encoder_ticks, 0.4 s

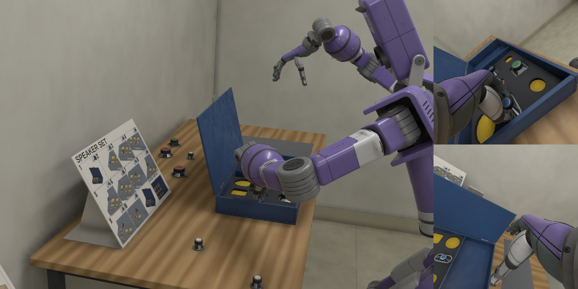R joints 129 48 -66 104 -106 98 -129, 538 -188 396, 0 0 -100, 100 0 0, 96, tips 15 -12 123, 21 106 124, 4 106 125, -13 107 122. L joints 82 52 -69 97 94 -57 -46, 483 141 45, 0 0 -100, -17 99 0, 28, tips 14 -25 124, 24 -69 125, 6 -69 125, -10 -40 65. Torso joints 410. Base. Camera -154 1577 771, 46 -83 -32, -86 -50 4
3510,2599,1297,3235,844,3158,582,96,15,-12,123,21,106,124,4,106,125,-13,107,122,2983,2634,1266,3155,3113,1398,1522,28,14,-25,124,24,-69,125,6,-69,125,-10,-40,65,410,0,0,2048

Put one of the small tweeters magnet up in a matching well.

3510,2599,1297,3235,843,3158,582,96,15,-12,123,21,106,124,4,106,125,-13,107,122,3038,2667,1305,3206,3143,1329,1574,30,15,-23,124,23,-71,125,7,-71,125,-10,-40,66,410,0,0,2048
